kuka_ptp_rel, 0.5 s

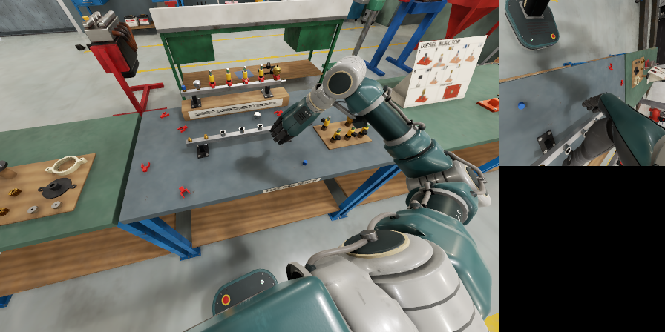R joints 23 69 -4 118 85 -89 -85, 467 -328 178, 57 -30 -77, -15 88 -45, 96, tips 15 -12 123, 21 106 124, 4 106 125, -13 107 122, -28 104 102. Torso joints 722. Base. Camera 121 -33 555, 55 -22 -80, -37 -93 0

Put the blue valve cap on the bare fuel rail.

PTP_REL {A1 0.79, A2 -1.85, A3 -1.69, A4 -3.74, A5 4.56, A6 -8.89, A7 -9.07}
